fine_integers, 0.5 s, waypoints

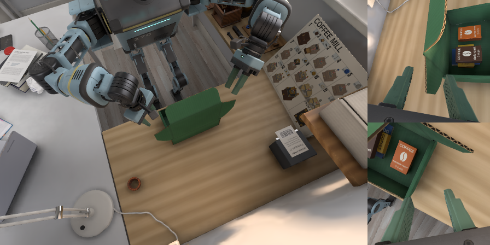R 588 -166 177, 3 15 -99, 63 -77 -9, 44. L 640 141 243, 34 -62 -71, -87 8 -48, 44. Base. Camera 934 -140 816, -39 11 -91, 41 91 -6
58756,-16587,17688,-28364,-10115,-1207,4392,63978,14116,24335,17122,-22148,11358,4433,0,0,0

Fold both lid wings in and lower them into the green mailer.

62845,-18501,22288,-23375,-17129,-2499,4392,66947,16211,23007,20042,-20367,4173,4433,-7,1,2
